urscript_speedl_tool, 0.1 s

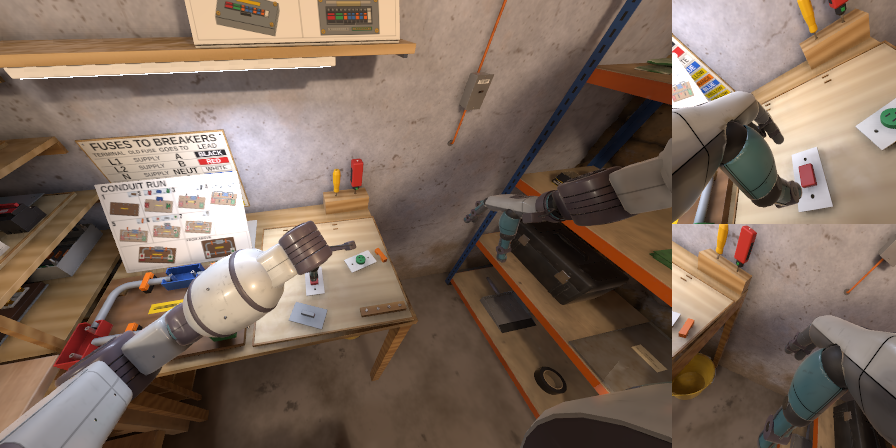R 417 463 420, 0 100 0, -14 0 99, 119, tips 21 -14 152, 30 130 154, 6 130 155. L -81 568 395, 0 100 -1, 36 -1 -93, 43, tips 21 -15 153, 22 -101 154, 9 -55 93. Base. Head -8 45. Camera 1526, 0 71 71, 100 0 0

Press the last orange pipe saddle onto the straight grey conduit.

speedl(in_tool([0.000, 0.000, 0.000, 0.00, 0.00, 0.00]), a=5) # right
rq_move(0) # right
set_thumb([0.000, 0.000, 0.000]) # right
set_index([0.000, 0.000, 0.000]) # right
set_middle([0.000, 0.000, 0.000]) # right
speedl(in_tool([0.239, 0.000, 0.001, 0.00, 0.00, 0.00]), a=5) # left
rq_move(162) # left
set_thumb([0.000, 0.000, 0.000]) # left
set_index([0.000, 0.000, 0.000]) # left
set_middle([0.000, 0.000, 0.000]) # left
set_base([0.000, 0.000, 0.00])
set_head([0.00, 0.00])
